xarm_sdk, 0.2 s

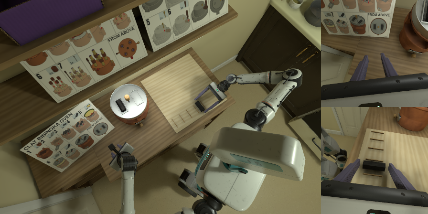R 306 -297 39, 28 71 -65, 93 -37 0, 96. L 551 261 188, 50 -1 -87, 0 -100 1, 42. Base. Camera 293 207 1229, 18 -26 -95, -82 -57 0
right.set_servo_cartesian([306.4, -296.9, 39.3, -179.8, -49.8, 68.2])
right.set_gripper_position(638)
left.set_servo_cartesian([551.3, 261.3, 187.7, 179.4, -30.0, 0.5])
left.set_gripper_position(278)
base.move(0.0, 0.0, 0.0)

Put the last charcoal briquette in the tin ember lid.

right.set_servo_cartesian([306.7, -295.5, 38.3, -179.9, -49.8, 68.3])
left.set_servo_cartesian([551.2, 261.4, 187.7, 179.4, -30.0, 0.5])
